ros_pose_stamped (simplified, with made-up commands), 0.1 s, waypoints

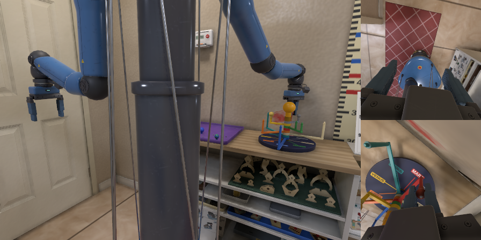R 348 -732 143, 0 1 -100, 13 -99 -1, 18. L 278 452 185, 2 2 -100, 76 -65 0, 94. Base. Camera -613 29 339, 97 -15 -21, -15 -99 -1
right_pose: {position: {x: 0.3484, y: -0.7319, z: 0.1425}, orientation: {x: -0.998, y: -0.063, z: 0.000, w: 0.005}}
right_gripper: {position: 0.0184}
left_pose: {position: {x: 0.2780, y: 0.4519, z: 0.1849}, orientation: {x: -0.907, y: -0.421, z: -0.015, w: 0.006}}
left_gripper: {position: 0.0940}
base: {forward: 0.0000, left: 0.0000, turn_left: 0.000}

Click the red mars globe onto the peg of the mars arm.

right_pose: {position: {x: 0.3482, y: -0.7338, z: 0.1483}, orientation: {x: -0.998, y: -0.063, z: -0.002, w: 0.001}}
right_gripper: {position: 0.0003}
left_pose: {position: {x: 0.2785, y: 0.4499, z: 0.1865}, orientation: {x: -0.907, y: -0.422, z: -0.015, w: 0.009}}
base: {forward: 0.0000, left: 0.0001, turn_left: 0.000}
